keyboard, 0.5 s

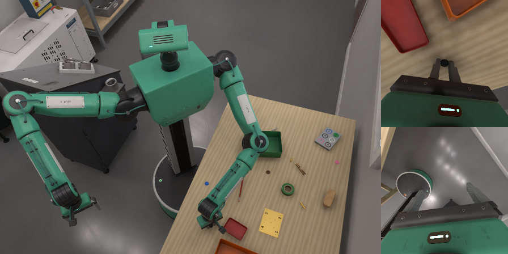R -559 1184 452, 0 100 0, -89 0 -45, 110. L -33 1420 466, 1 100 0, -89 1 -45, 21. Base. Camera 1433, -7 80 60, 100 9 0

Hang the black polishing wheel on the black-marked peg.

L> d3 r32 w1 q1 x3
